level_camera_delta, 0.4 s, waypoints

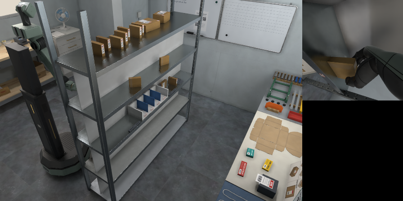R -534 1357 1600, -40 73 -56, 82 0 -58, 47, tips 20 23 148, 31 89 150, 8 89 150, -13 48 80. Base. Camera 1440, 0 58 81, 100 -1 0

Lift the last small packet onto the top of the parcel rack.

R508502512456501530501t500500500i500500500m499500500r500500500 B500500500
